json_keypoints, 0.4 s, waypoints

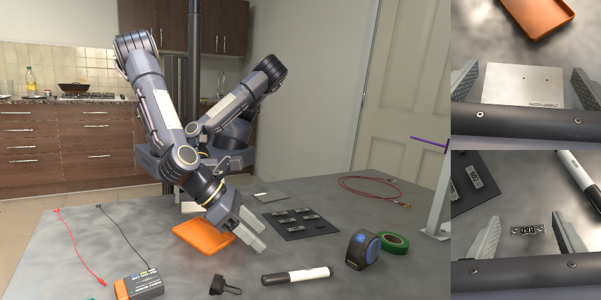R 647 -194 30, 50 58 -64, 76 -65 0, 61. L 435 -218 27, 70 -32 -64, -42 -91 0, 110. Camera 1005 -535 342, -80 55 -26, 56 83 4
{"right": {"points": [587.2, -264.1, 106.9, 616.1, -168.1, 29.7, 677.3, -220.4, 29.5]}, "left": {"points": [351.5, -179.6, 104.3, 407.9, -276.9, 26.9, 462.3, -158.8, 27.4]}}

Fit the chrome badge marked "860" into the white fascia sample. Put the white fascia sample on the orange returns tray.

{"right": {"points": [586.5, -262.9, 95.6, 616.1, -167.1, 18.3, 677.2, -219.7, 18.5]}, "left": {"points": [352.9, -178.7, 92.2, 408.3, -276.7, 15.0, 464.3, -159.4, 15.8]}}
